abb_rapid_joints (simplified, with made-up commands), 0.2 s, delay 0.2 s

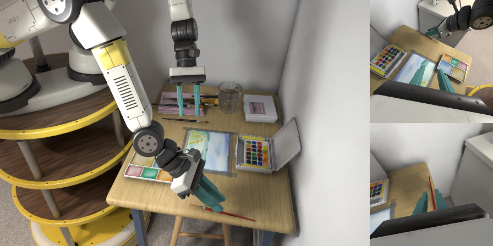R joints -40 64 -17 97 152 23 26, 692 227 41, 55 44 -71, 63 -78 0, 22. L joints 67 20 21 142 83 24 21, 431 315 150, 54 -30 -79, -49 -87 0, 40. Camera 1018 -107 665, -65 45 -61, 57 82 0
T_ROB_R: MoveAbsJ [-39.6,64.4,-16.7,96.5,151.6,23.0,25.9], v10, fine, tool0;
T_ROB_R: g_MoveTo 22.1;
T_ROB_L: MoveAbsJ [66.8,20.4,20.5,142.3,82.9,24.4,20.8], v10, fine, tool0;
T_ROB_L: g_MoveTo 39.5;

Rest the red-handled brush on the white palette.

T_ROB_R: MoveAbsJ [-39.3,68.1,-16.8,93.2,152.3,23.4,26.1], v80, fine, tool0;
